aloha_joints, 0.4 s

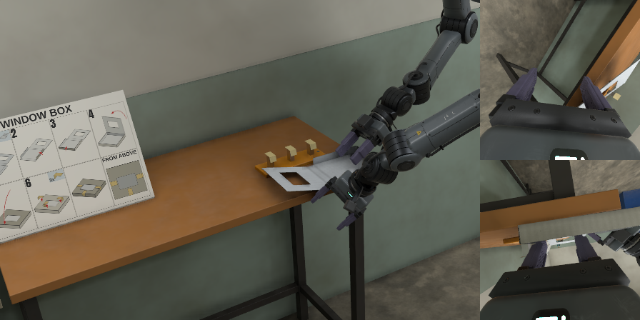R joints -30 14 -17 107 16 -18 9, 403 -222 826, 85 1 -53, -1 100 0, 54. L joints 46 0 -82 38 -24 -1 -47, 562 -98 763, 31 -59 -74, 35 -66 67, 86. Torso joints 522. Base. Camera 1454 1162 1709, -41 -79 -45, -86 50 -9
[0.795, 0.009, -1.428, 0.662, -0.410, -0.017, -0.823, 0.91, -0.517, 0.238, -0.288, 1.859, 0.285, -0.313, 0.153, 0.58, 0.522, 0.000, 0.000, 0.000]

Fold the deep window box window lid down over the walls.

[0.796, 0.007, -1.428, 0.659, -0.410, -0.016, -0.824, 0.91, -0.525, 0.256, -0.272, 1.865, 0.268, -0.312, 0.174, 0.58, 0.523, 0.000, 0.000, 0.000]
